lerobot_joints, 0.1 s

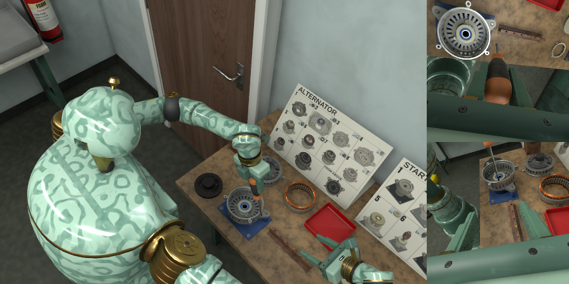R joints 58 74 -78 76 -59 95 -138, 396 -376 223, -1 88 -48, 100 1 -1, 63. L joints 76 -4 -75 85 -142 108 49, 394 -139 269, 1 -25 -97, 0 -97 25, 29. Torso joints 462. Base. Camera -71 -521 1283, 38 47 -80, 76 -65 -3
{"right_j1.pos": 58.2, "right_j2.pos": 74.2, "right_j3.pos": -77.8, "right_j4.pos": 75.5, "right_j5.pos": -58.8, "right_j6.pos": 94.7, "right_j7.pos": -137.9, "right_grip.pos": 57, "left_j1.pos": 75.8, "left_j2.pos": -3.9, "left_j3.pos": -75.1, "left_j4.pos": 84.6, "left_j5.pos": -142.5, "left_j6.pos": 108.0, "left_j7.pos": 49.5, "left_grip.pos": 27, "t1.pos": 462.3, "forward.pos": 0.0, "left.pos": 0.0, "turn_left.pos": 0.0}

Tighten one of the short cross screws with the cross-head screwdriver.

{"right_j1.pos": 58.2, "right_j2.pos": 74.4, "right_j3.pos": -77.8, "right_j4.pos": 75.9, "right_j5.pos": -58.9, "right_j6.pos": 94.4, "right_j7.pos": -137.4, "right_grip.pos": 54, "left_j1.pos": 83.0, "left_j2.pos": -7.8, "left_j3.pos": -80.3, "left_j4.pos": 81.1, "left_j5.pos": -140.7, "left_j6.pos": 116.3, "left_j7.pos": 48.1, "left_grip.pos": 0, "t1.pos": 462.3, "forward.pos": 0.0, "left.pos": 0.1, "turn_left.pos": 0.0}
